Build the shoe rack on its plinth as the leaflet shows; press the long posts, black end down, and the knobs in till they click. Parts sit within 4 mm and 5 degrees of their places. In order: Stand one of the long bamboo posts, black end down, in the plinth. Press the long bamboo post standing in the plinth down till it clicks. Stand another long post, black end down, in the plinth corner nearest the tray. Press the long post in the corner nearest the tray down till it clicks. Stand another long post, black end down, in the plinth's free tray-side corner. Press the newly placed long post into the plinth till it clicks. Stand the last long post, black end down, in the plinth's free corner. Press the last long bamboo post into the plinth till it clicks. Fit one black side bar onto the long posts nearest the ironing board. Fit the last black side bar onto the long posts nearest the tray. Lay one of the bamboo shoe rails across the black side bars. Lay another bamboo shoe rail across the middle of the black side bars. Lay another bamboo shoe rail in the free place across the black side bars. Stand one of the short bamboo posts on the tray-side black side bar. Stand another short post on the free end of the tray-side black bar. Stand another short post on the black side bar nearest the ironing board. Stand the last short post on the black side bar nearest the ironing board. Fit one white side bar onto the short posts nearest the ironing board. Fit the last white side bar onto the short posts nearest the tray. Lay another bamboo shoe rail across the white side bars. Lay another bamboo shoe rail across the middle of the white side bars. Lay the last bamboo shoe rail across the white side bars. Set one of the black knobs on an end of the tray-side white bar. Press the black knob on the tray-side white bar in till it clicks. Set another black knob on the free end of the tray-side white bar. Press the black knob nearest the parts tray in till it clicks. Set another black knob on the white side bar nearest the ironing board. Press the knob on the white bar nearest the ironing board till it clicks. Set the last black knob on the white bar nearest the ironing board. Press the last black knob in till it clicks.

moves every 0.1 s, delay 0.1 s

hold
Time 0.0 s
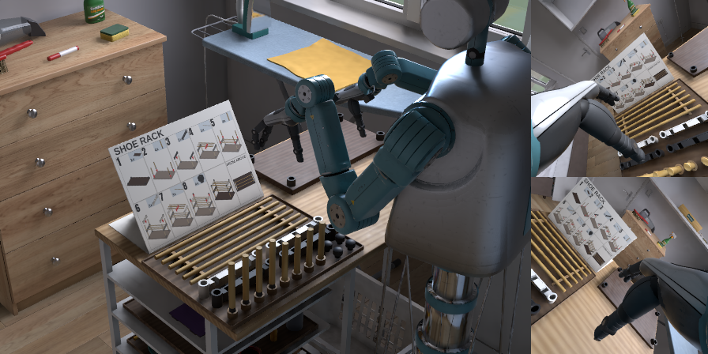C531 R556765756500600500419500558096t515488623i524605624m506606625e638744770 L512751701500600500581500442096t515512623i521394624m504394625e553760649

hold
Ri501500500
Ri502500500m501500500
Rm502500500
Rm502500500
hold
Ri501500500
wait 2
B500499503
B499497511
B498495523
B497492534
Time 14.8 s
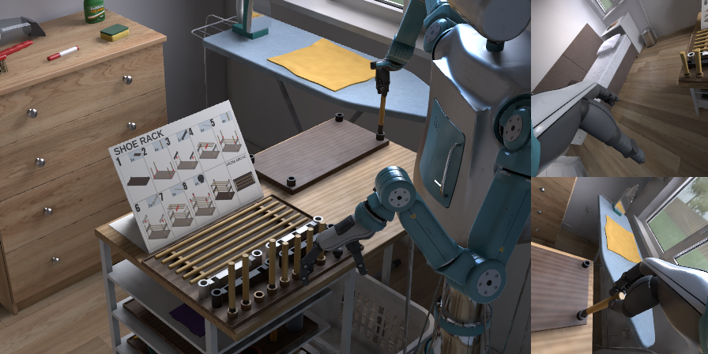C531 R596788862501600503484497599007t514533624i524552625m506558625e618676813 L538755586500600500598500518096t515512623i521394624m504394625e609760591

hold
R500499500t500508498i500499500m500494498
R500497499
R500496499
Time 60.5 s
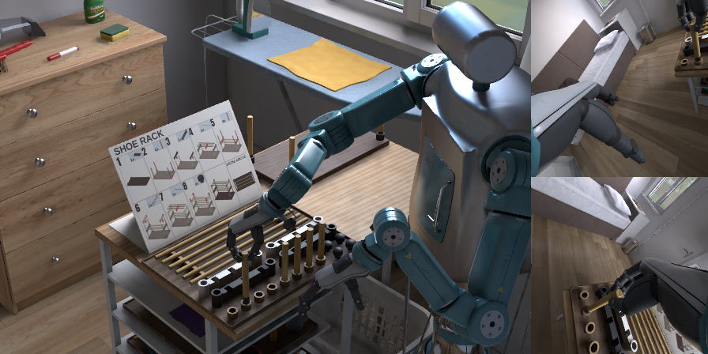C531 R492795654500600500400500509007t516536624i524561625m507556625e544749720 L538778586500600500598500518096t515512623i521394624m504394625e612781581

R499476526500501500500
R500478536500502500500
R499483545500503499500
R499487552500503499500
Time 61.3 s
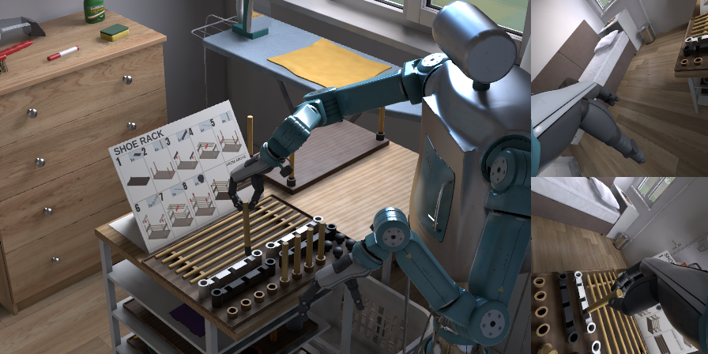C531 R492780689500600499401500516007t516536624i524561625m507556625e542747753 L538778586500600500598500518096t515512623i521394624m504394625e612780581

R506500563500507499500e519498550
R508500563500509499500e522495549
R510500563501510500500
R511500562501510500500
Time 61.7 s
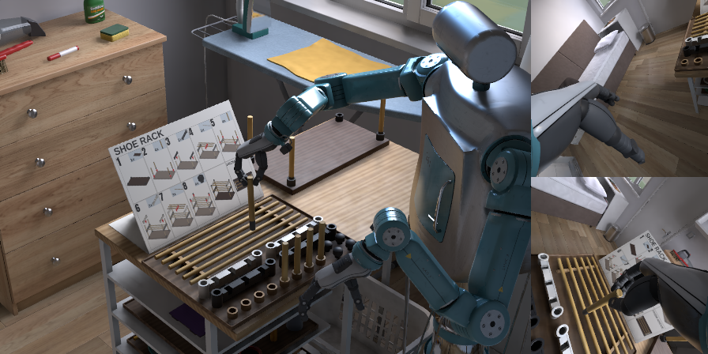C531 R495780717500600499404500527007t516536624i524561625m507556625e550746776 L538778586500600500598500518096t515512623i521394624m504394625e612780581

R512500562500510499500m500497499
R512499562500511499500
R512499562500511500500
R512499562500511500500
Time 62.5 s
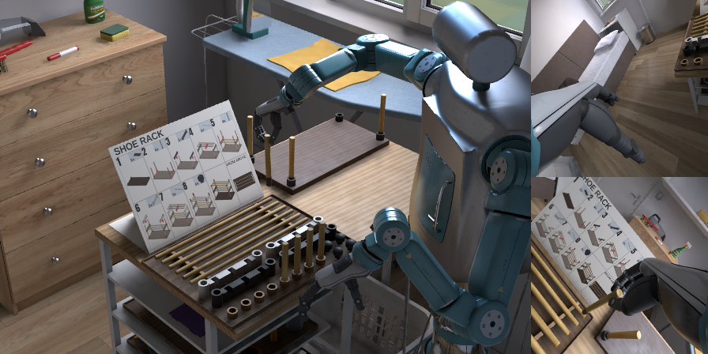C531 R506780771500600500417500556007t516536624i524561625m507556625e581730808 L538778586500600500598500518096t515512623i521394624m504394625e612780581

R518499561500511500500
R520499560500511500500
R524499559500511500500e534468505
R527498557500511500500
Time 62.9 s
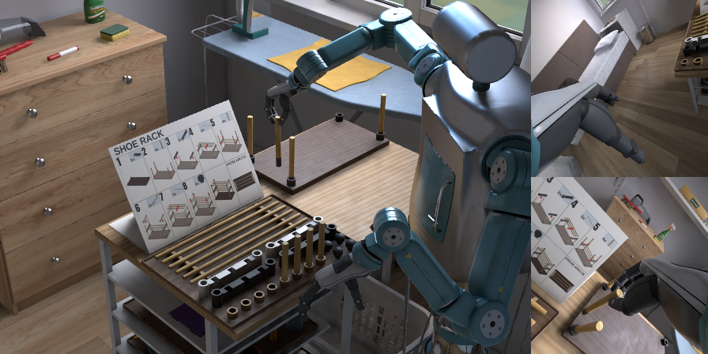C531 R514780798500600500427500569007t516536624i524561625m507556625e596715813 L538778586500600500598500518096t515512623i521394624m504394625e612780581

R528498557501511500500
R529499556501511500500
R529500556500511500500
R530499556500511500500
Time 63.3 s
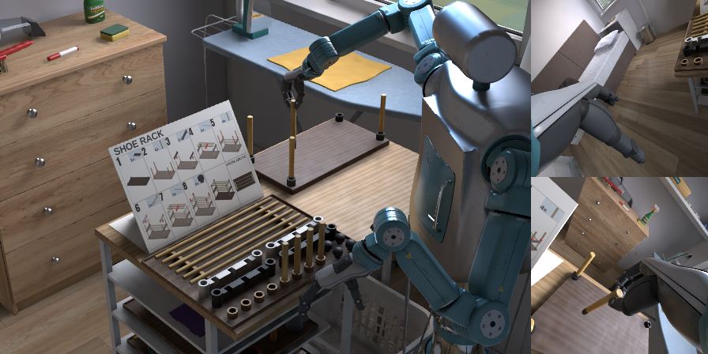C531 R526779822500600500440500580007t516536624i524561625m507556625e609703813 L538778586500600500598500518096t515512623i521394624m504394625e612780581

R530499556500511500500
R530499556500511500500
R530499556501511500500
R530499556501511499500
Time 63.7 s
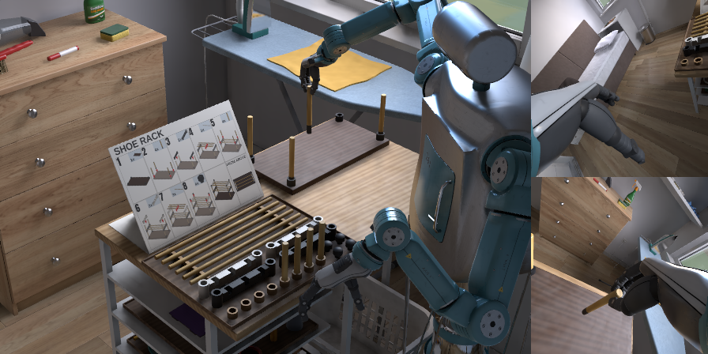C531 R539779847500600499454501589007t516536624i524561625m507556625e615697812 L538778586500600500598500518096t515512623i521394624m504394625e612780581

R530500555500511499500t502509498i498493498e502507502
R530501555500511500500e500510503
R528502553501510500500
R527504550501509500500
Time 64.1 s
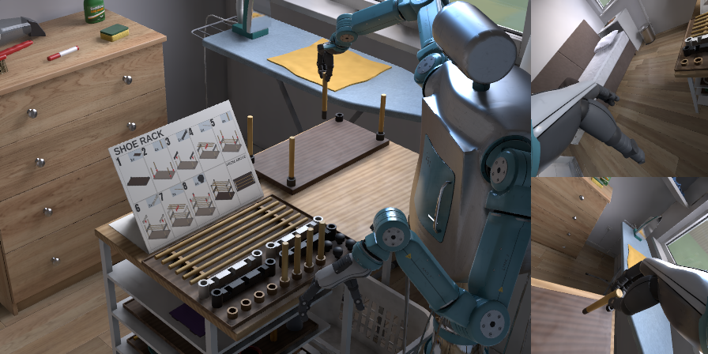C531 R553779871500600499469501595007t516536624i524561625m507556625e616699812 L538778586500600500598500518096t515512623i521394624m504394625e612780581

R522508542501508500500
R517511534501507500500
R511513522501505500500
R506512512
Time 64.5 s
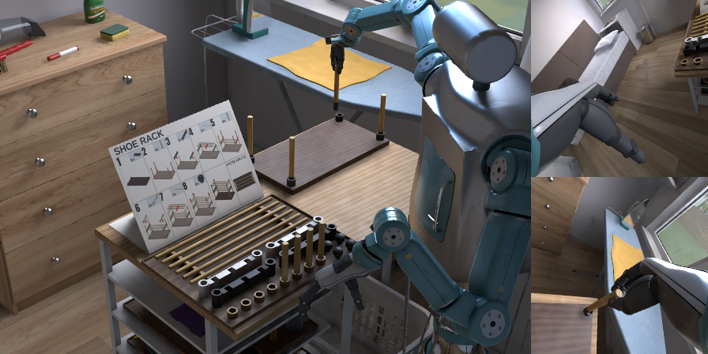C531 R563782890500600499481500598007t516536624i523561625m507556625e612707814 L538778586500600500598500518096t515512623i521394624m504394625e612780581

R503508506
R501504502
R500502500500501500500
hold
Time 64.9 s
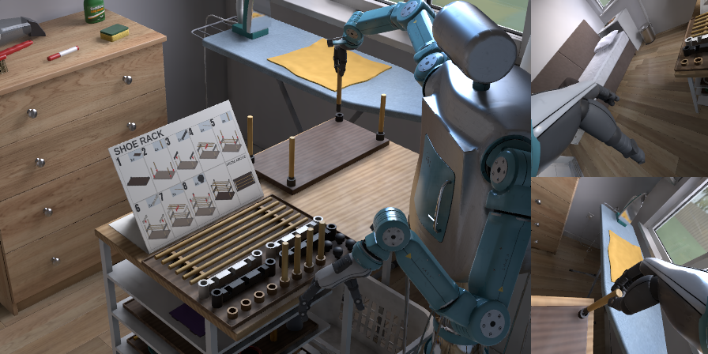C531 R565785893500600500483500599007t516536624i523561625m507556625e609710814 L538778586500600500598500518096t515512623i521394624m504394625e612780581

Rt500509497i499493498m499498499
hold
hold
R501501500
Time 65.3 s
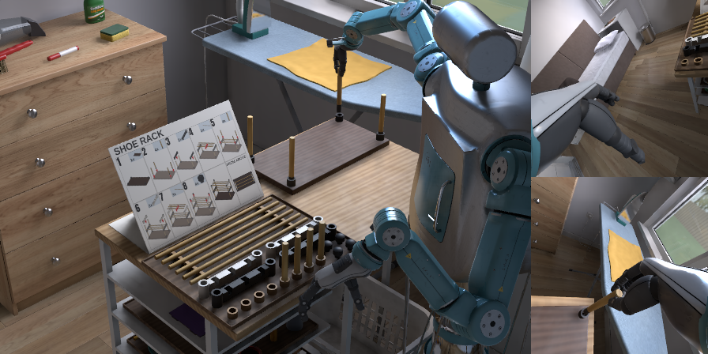C531 R565786893500600500484500599007t516536624i524561625m506556625e609710814 L538778586500600500598500518096t515512623i521394624m504394625e612780581

R502503499501500500500
R503504499
R504504499501500501500
R503504499
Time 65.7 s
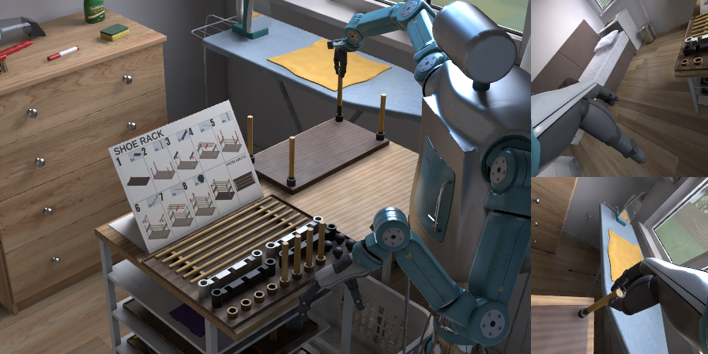C531 R565787893500600501484499599007t516536624i524561625m506556625e609710814 L538778586500600500598500518096t515512623i521394624m504394625e612780581

R501505499
R500506500
R500506501
R500505500
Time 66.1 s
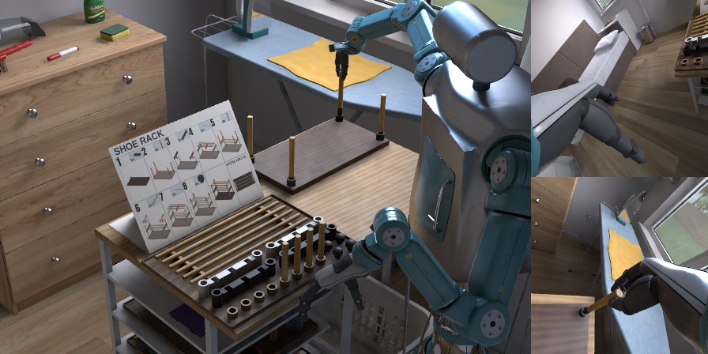C531 R566789893499600502484498599007t516536624i524561625m506556625e609710814 L538778586500600500598500518096t515512623i521394624m504394625e612780581

R500505499
R500506500
R500506500
R500505500
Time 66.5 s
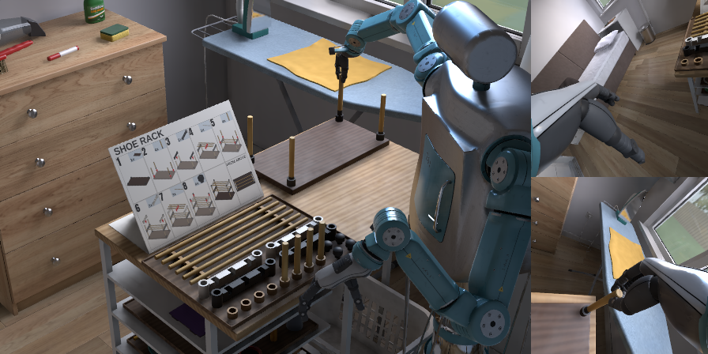C531 R566791893499600501484498599007t516536624i524561625m506556625e608711815 L538778586500600500598500518096t515512623i521394624m504394625e612780581

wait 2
R500500500
Rt500504499i499497499m500499500
R500499500t500499500i500501500m500501500
hold
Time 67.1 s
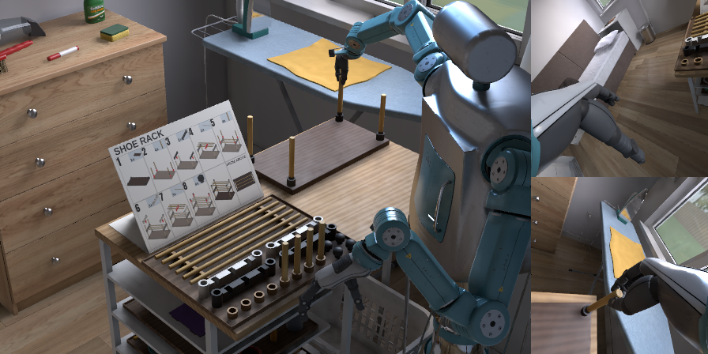C531 R566793893499600502484498599008t515536624i524561625m506556625e608712815 L538778586500600500598500518096t515512623i521394624m504394625e612780581

R500497500t500499500i500502500m500502500
R499494501t500498500i500502500m500502500
R499490501t500497500i500503500m500504500
R499488501t500496500i500503500m500504500
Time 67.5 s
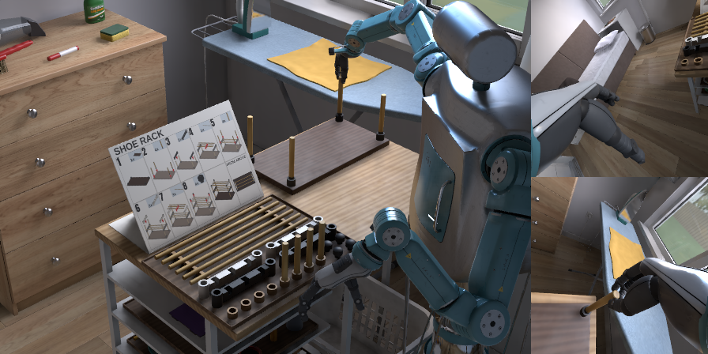C531 R566791893499600502484498599012t515534624i524564625m506558625e608712815 L538778586500600500598500518096t515512623i521394624m504394625e612780581

R499488501t500504500i500496500m501497500
R498492500
R499496500t500506500i500494500m500495500
Rt500505500i500494500m500495500
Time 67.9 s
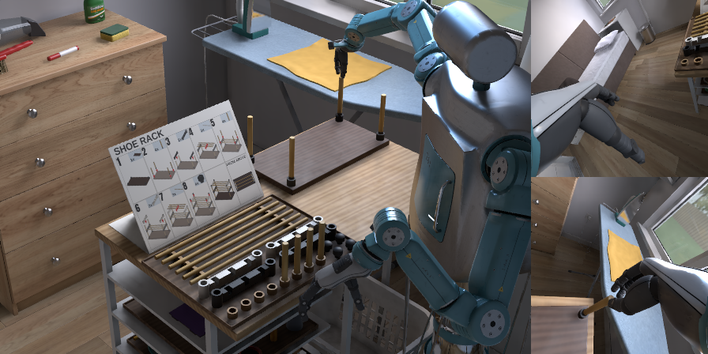C531 R565787893499600501484498599008t515536625i524561626m507557625e609710814 L538778586500600500598500518096t515512623i521394624m504394625e612780581

R500500500t500505500i500494500m500495500
R500502500t500505500i500494500m500495500
R500503500t500504500i500494500
R500505500t500504499i499497499m500498499
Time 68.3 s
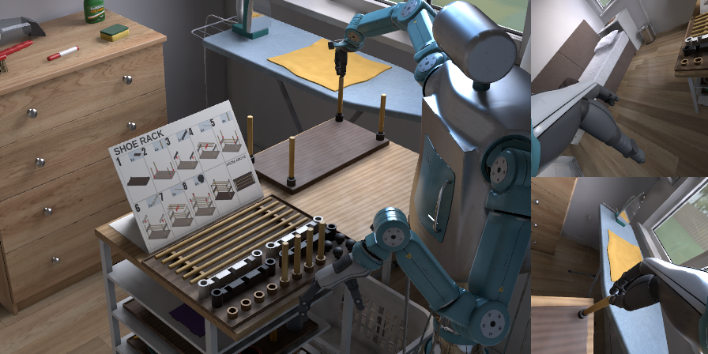C531 R565787893499600502484498599000t515541625i524554626m506551626e609710814 L538778586500600500598500518096t515512623i521394624m504394625e612780581

R500507500t500509497i499496498m500496498
R500508500t500508497
R499510499
R499512499
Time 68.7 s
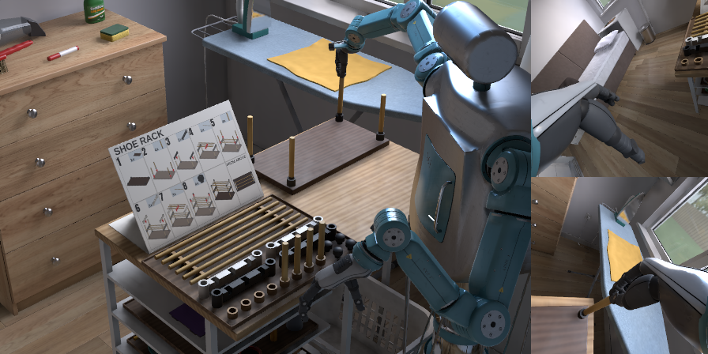C531 R566788894499600502484498599000t515543624i524552625m507550625e609711814 L538778586500600500598500518096t515512623i521394624m504394625e612780581

R499513499
hold
hold
R499505500
R499498498500499499500
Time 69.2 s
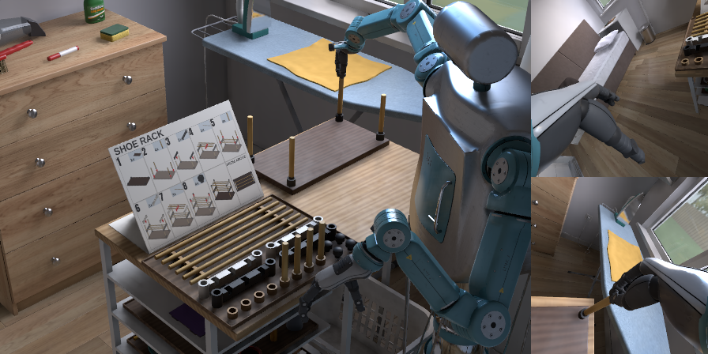C531 R566788893498600502484497599000t516542624i524552625m507550624e609711814 L538778586500600500598500518096t515512623i521394624m504394625e612780581

R499489494t500502499i500502500m500502500
R498481488501498500500t500491500i501510500m501511500
R496482477501497500500t500484500i500514500m501515500
R494490468501496500500t499484501i500513501m499514501
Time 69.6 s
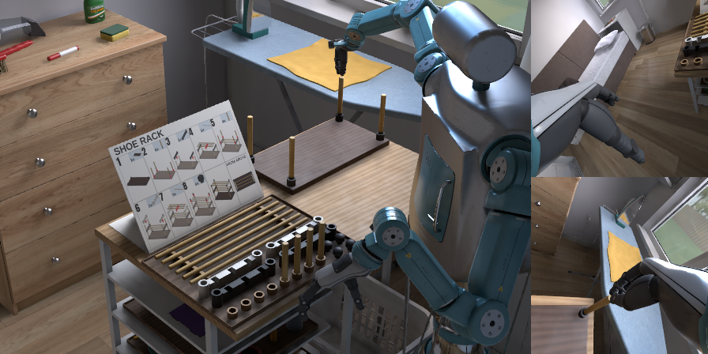C531 R565784891499600503482497598000t516541624i524555625m507554625e612706814 L538778586500600500598500518096t515512623i521394624m504394625e612780581

R492501458501494500500
R490509450502493501500t500496500i500503500e516484494
R489515445501492501500e515493496
R489519443501492501500e512499498
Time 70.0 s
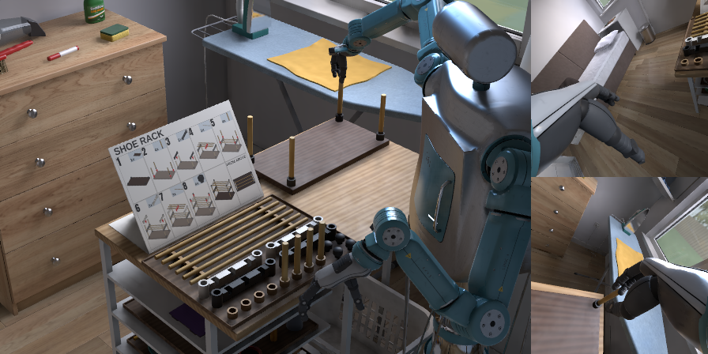C531 R562783874498600506474494596026t515526625i524567626m506567626e619697811 L538778586500600500598500518096t515512623i521394624m504394625e612780581

R490521442501492500500e507506501
R489522442501491500500
R489523442501491501500
R489523442501492501500
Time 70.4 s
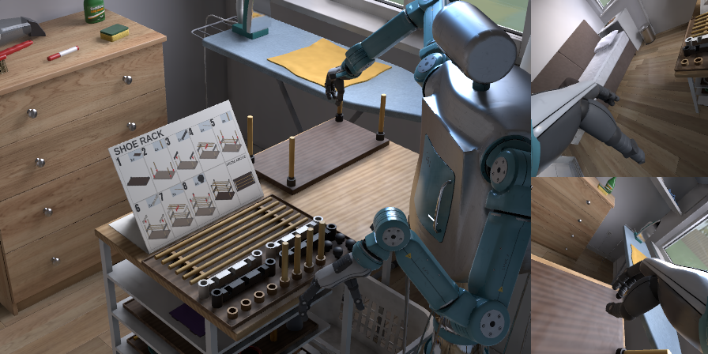C531 R557792849497600508462491592026t515526624i524568625m506568626e622698811 L538778586500600500598500518096t515512623i521394624m504394625e612780581

R489523442501492500500
R488523442500491500500
R489523442500491501500
R489522442501492501500
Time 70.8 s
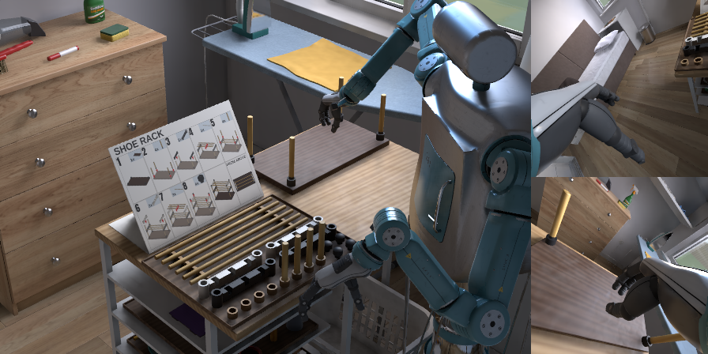C531 R552801823495599509451489586027t515526624i524568625m506568626e617706814 L538778586500600500598500518096t515512623i521394624m504394625e612780581

R489522442502492500500
R489522443501491500500
R489521442501491501500
R488518442501491501500
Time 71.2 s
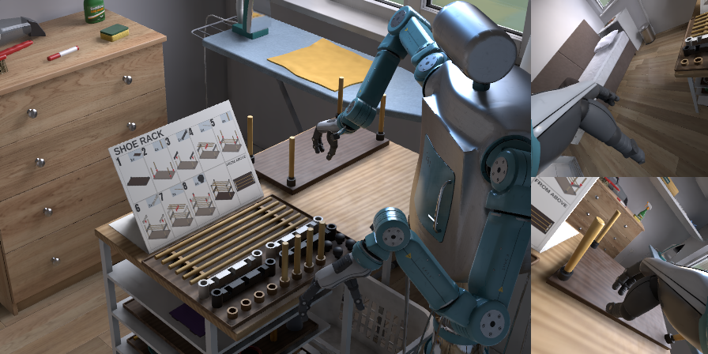C531 R546811798492599510440487579027t515526624i524568625m506568626e601718814 L538778586500600500598500518096t515512623i521394624m504394625e612780581

R485514443501490501500
R481509444501489501500
R477503444501489501500e461529477
R474498444501489501500
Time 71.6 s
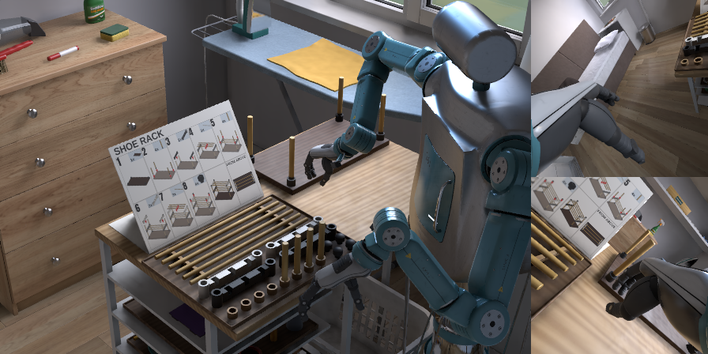C531 R540817773489599511429484569027t515526624i524568625m506568626e584735808 L538778586500600500598500518096t515512623i521394624m504394625e612780581

R475497444501489501500
R480497444501491502500
R487496446501495502500
R494496449501499501500e470521460
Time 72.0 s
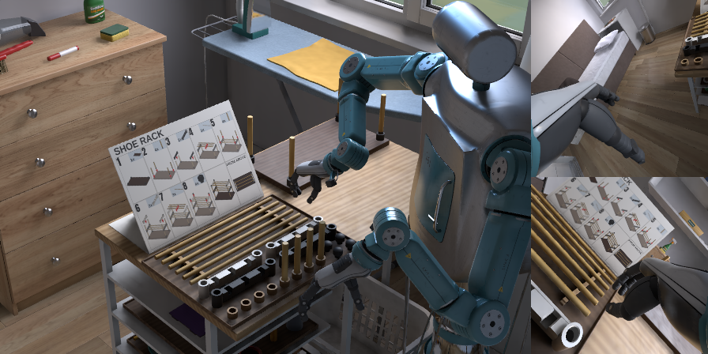C531 R529816748485598511420482557027t515526624i524568625m506568626e568746795 L538778586500600500598500518096t515512623i521394624m504394625e612780581

R502497459500503500500e476518462
R507498467500505500500e482515467
R509500470500506500500e476503463
R510501470500507500500e461479451
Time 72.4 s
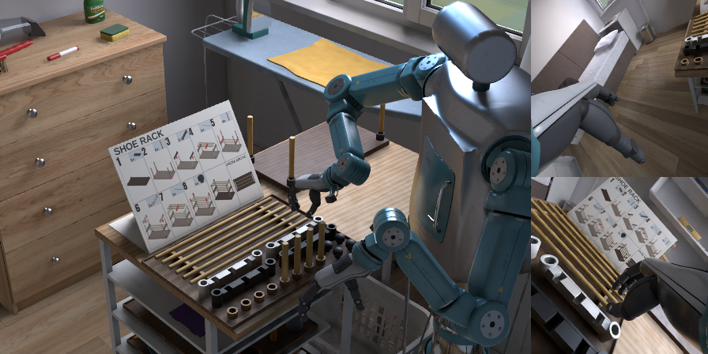C531 R529815730485598512422481559027t515526624i524568625m506568626e557754779 L538778586500600500598500518096t515512623i521394624m504394625e612780581

R511502470500508500500e459469442
R511503474501509501500e472478445
R510506482501507500500e487492461
R507507490500504499500e497502480
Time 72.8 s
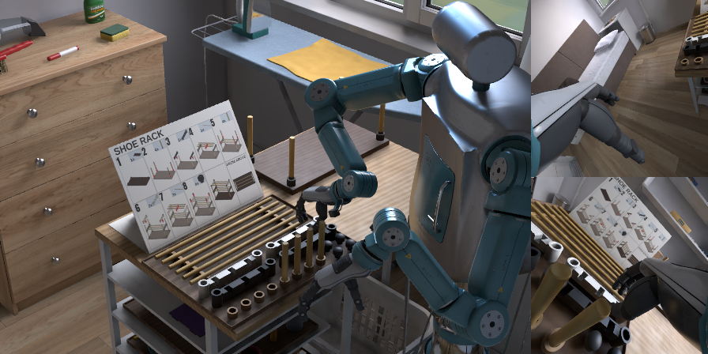C531 R533816717485598514429479568027t515526624i524568625m506568626e542745757 L538778586500600500598500518096t515512623i521394624m504394625e612780581

R503506495500502499500e500504492
hold
R500501499
hold
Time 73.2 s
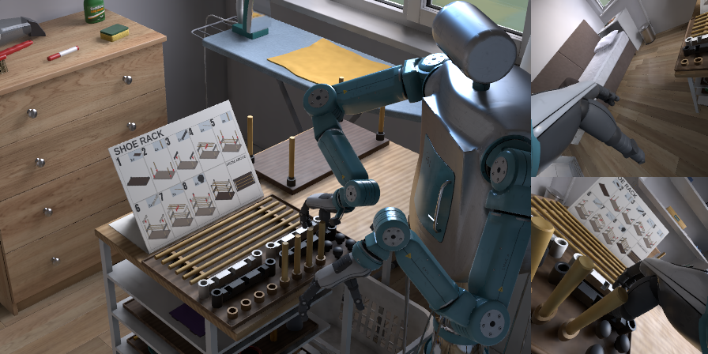C531 R535818714486598515432479570027t515526624i524568625m506568626e542746751 L538778586500600500598500518096t515512623i521394624m504394625e612780581

hold
R500504501
R500508502500500501500
R501512502
